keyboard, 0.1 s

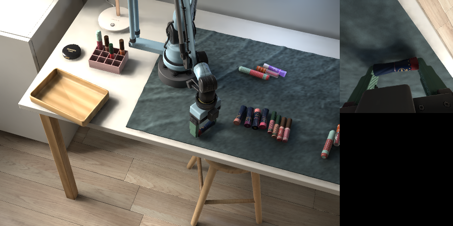R 130 1302 967, 1 100 0, -74 1 -67, 76. Camera 1327, 1 79 62, 100 -1 0

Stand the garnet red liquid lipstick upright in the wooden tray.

> z18
